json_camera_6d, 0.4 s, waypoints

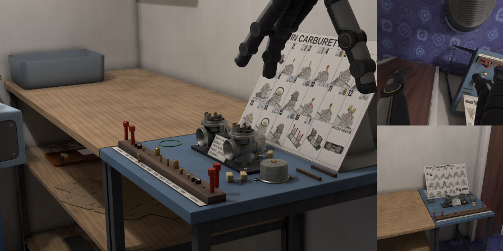R 184 -80 925, 3 97 24, -62 -17 77, 152, tips 0 -93 176, 30 122 159, 0 90 178, -30 122 159. Base. Camera 1232, -3 -97 -24
{"arm": {"position": [0.184, -0.080, 0.925], "rotation": [-0.788, 0.169, -0.593, -0.616, -0.173, 0.769], "gripper": 0.152, "thumb": [0.000, -0.093, 0.176], "index": [0.030, 0.122, 0.159], "middle": [0.000, 0.090, 0.178], "ring": [-0.030, 0.122, 0.159]}, "base": [0.000, 0.000, 0.000]}

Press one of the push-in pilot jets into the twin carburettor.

{"arm": {"position": [0.178, -0.085, 0.934], "rotation": [-0.788, 0.169, -0.593, -0.616, -0.173, 0.769], "gripper": 0.149, "thumb": [0.000, -0.086, 0.176], "index": [0.030, 0.125, 0.157], "middle": [0.000, 0.084, 0.178], "ring": [-0.030, 0.125, 0.157]}, "base": [-0.001, 0.000, 0.000]}
